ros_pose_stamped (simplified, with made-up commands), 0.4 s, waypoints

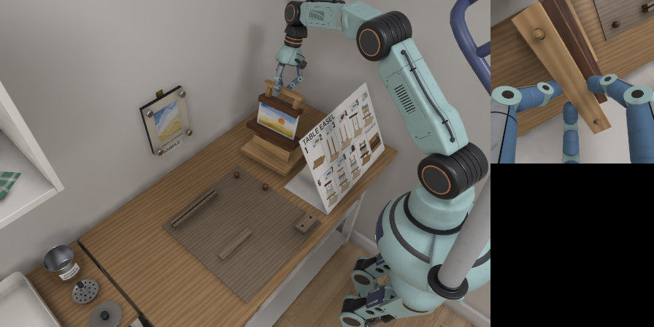R 540 -277 1071, 7 27 -96, 95 27 15, 27, tips 0 -20 144, 24 13 146, -16 7 143. Base. Camera 185 776 1862, 30 -61 -73, -91 -42 -2
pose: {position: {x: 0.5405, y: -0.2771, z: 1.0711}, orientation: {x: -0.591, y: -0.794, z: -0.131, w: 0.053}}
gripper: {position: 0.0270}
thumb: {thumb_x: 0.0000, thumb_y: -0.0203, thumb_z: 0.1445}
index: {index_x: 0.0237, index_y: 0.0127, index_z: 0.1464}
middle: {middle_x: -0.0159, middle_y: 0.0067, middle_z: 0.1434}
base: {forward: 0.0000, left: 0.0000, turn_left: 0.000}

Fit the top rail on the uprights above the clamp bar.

pose: {position: {x: 0.5414, y: -0.2753, z: 1.0659}, orientation: {x: -0.591, y: -0.794, z: -0.131, w: 0.053}}
gripper: {position: 0.0120}
thumb: {thumb_x: 0.0000, thumb_y: -0.0165, thumb_z: 0.1431}
index: {index_x: 0.0113, index_y: 0.0042, index_z: 0.1405}
middle: {middle_x: -0.0094, middle_y: 0.0075, middle_z: 0.1413}
base: {forward: -0.0002, left: 0.0000, turn_left: 0.000}
